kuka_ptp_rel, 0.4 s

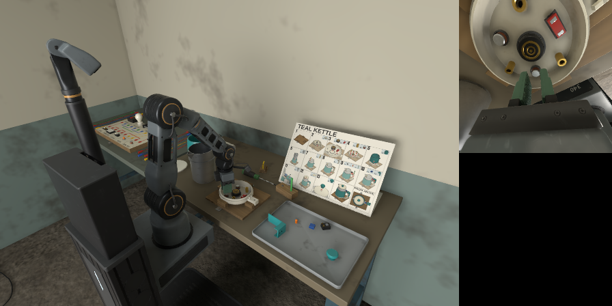R joints 6 4 138 0 39 28, 354 -31 60, 0 0 -100, -56 -83 0, 20. Torso joints 395. Base. Camera -334 -654 736, 67 57 -47, 63 -78 -6

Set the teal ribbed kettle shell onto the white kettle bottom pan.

PTP_REL {A1 -5.38, A2 -8.15, A3 -7.24, A4 0.55, A5 15.52, A6 -2.38}
GRIP(24.5)
